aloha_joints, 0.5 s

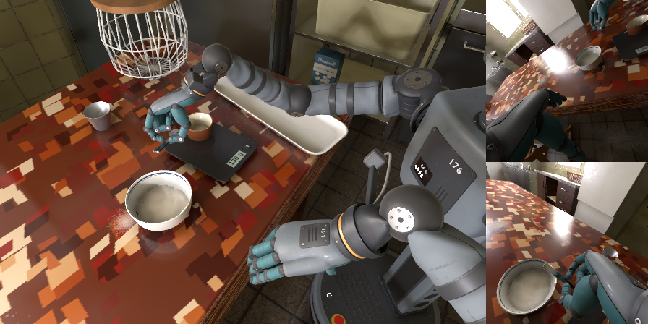R joints 65 30 -20 74 39 -87 38, 622 -237 903, 16 37 -92, 94 -34 3, 2, tips 18 34 106, 19 57 108, 6 45 63, -11 42 56, -22 42 51. L joints 116 52 -89 118 -94 76 -131, 429 111 942, 0 0 -100, -94 34 0, 96, tips 15 12 123, 21 -106 124, 4 -106 125, -13 -107 122, -28 -104 102. Torso joints 560. Camera 551 318 1443, -13 -65 -75, -98 19 0
[2.028, 0.910, -1.556, 2.061, -1.632, 1.327, -2.279, 1.00, 0.015, 0.012, 0.123, 0.021, -0.106, 0.124, 0.004, -0.106, 0.125, -0.013, -0.107, 0.122, -0.028, -0.104, 0.102, 1.142, 0.522, -0.350, 1.300, 0.686, -1.515, 0.664, 0.02, 0.018, 0.034, 0.106, 0.019, 0.057, 0.108, 0.006, 0.045, 0.063, -0.011, 0.042, 0.056, -0.022, 0.042, 0.051, 0.560]

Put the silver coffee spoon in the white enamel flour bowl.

[2.028, 0.911, -1.556, 2.062, -1.632, 1.327, -2.279, 1.00, 0.015, 0.012, 0.123, 0.021, -0.106, 0.124, 0.004, -0.106, 0.125, -0.013, -0.107, 0.122, -0.028, -0.104, 0.102, 1.134, 0.356, -0.295, 1.183, 0.860, -1.377, 0.525, 0.00, 0.019, 0.041, 0.102, 0.020, 0.051, 0.104, 0.006, 0.045, 0.063, -0.010, 0.042, 0.056, -0.021, 0.041, 0.051, 0.560]
